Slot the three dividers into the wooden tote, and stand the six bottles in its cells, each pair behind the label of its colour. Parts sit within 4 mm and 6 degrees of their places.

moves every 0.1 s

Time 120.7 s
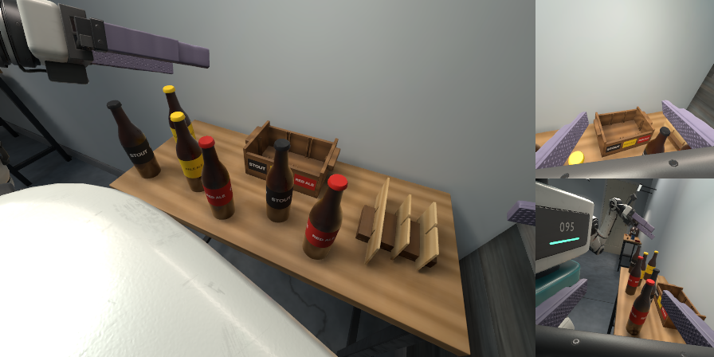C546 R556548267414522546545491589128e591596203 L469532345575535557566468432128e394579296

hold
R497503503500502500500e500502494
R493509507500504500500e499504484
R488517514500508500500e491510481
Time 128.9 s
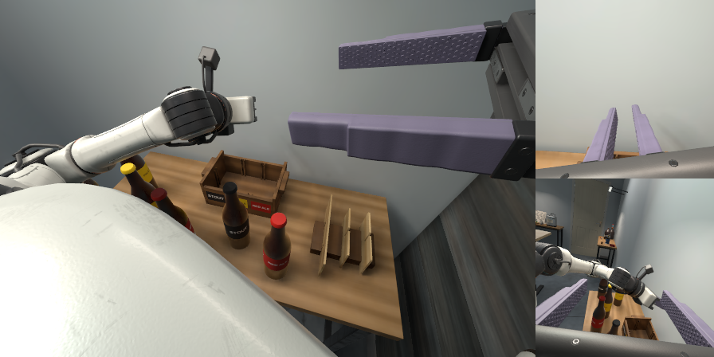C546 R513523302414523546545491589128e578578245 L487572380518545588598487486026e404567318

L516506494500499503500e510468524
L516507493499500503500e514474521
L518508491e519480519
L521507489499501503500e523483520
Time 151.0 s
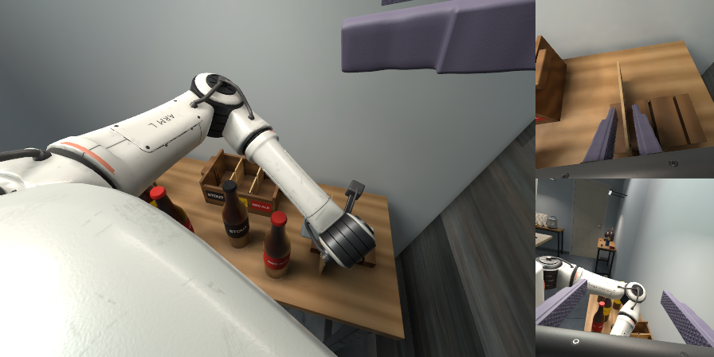C546 R519508299414523546545491589128e582565249 L541627328516580558596500473026e478547337

L500500499500500500474
hold
hold
hold
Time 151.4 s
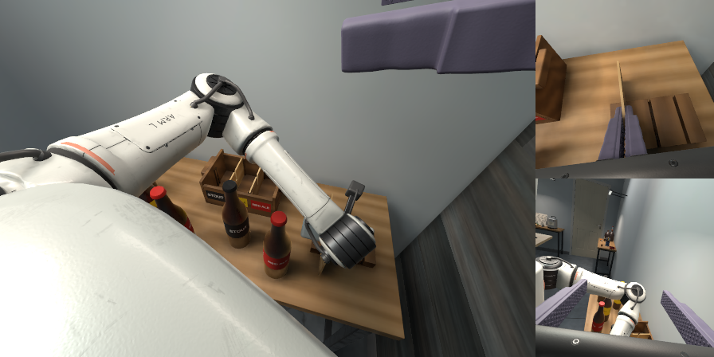C546 R519508299414523546545491589128e582565249 L541627327516580558596500473003e479547337

hold
hold
L500489500
L499478501e498486502
L494468508500495500500e494479504
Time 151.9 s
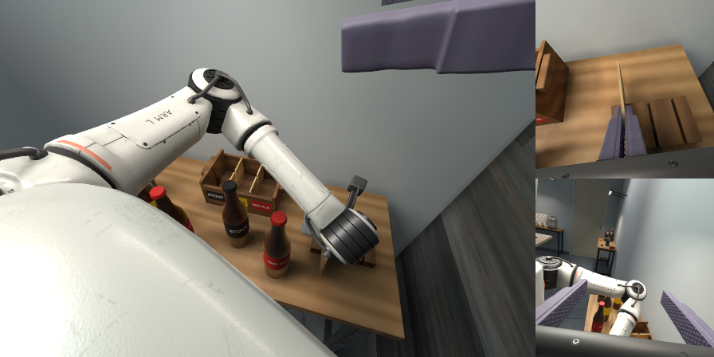C546 R519508299414523546545491589128e582565249 L540622328517580558596500472003e478544337

L487462516500489500500e489479505
L481463524501485500500e485481506
L476469530501483500500e481484505
L474475531501481501500e481488505
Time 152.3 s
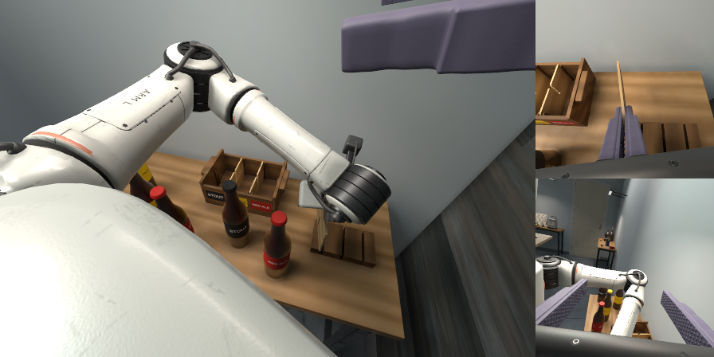C546 R519508299414523546545491589128e582565249 L533607337505580560600500493003e471535340

L473479530501481501500e482489504
L474483527501481500500e486483502
L474487524501481500500e488480501
L474490522501482501500e490482500
